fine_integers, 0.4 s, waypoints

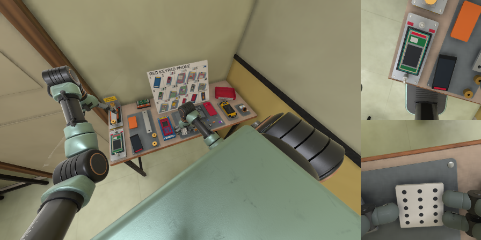R 426 -298 10, 0 1 -100, 35 94 1, 41, tips 0 -30 130, 12 28 131, -12 28 131. L 626 88 244, 0 0 -100, 0 -100 0, 126, tips 0 75 145, 12 -74 147, -12 -74 147. Base. Head -35 55. Camera 113 -42 735, 46 -32 -82, -57 -82 0
42571,-29773,987,5582,30895,222,4089,0,-2978,12971,1152,2820,13064,-1151,2822,13064,62553,8831,24444,-31402,-15,37,12610,0,7515,14544,1152,-7409,14653,-1151,-7409,14653,0,0,0,-6077,9660

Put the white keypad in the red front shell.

42572,-29784,992,5344,30945,207,2461,0,-2528,12839,1152,2505,13065,-1151,2506,13065,62566,8890,24440,-31409,-15,19,12610,0,7516,14543,1151,-7410,14652,-1151,-7410,14652,-17,22,0,-5920,9515
